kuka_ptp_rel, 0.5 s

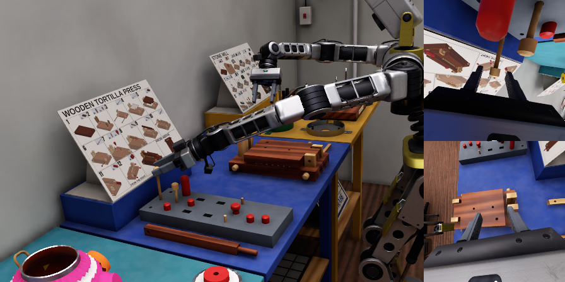R joints 92 17 -81 72 113 -67 -38, 520 62 236, 0 65 -76, 100 0 0, 56. L joints 89 41 -124 38 33 -13 -87, 733 527 143, 86 34 -37, -38 93 -3, 50. Torso joints 421. Base. Camera 95 1612 643, 36 -87 -33, -93 -35 -9

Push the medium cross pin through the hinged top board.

L: PTP_REL {A1 1.09, A2 0.24, A3 -0.87, A4 0.78, A5 1.15, A6 -0.25, A7 -0.70}
L: GRIP(0.3)
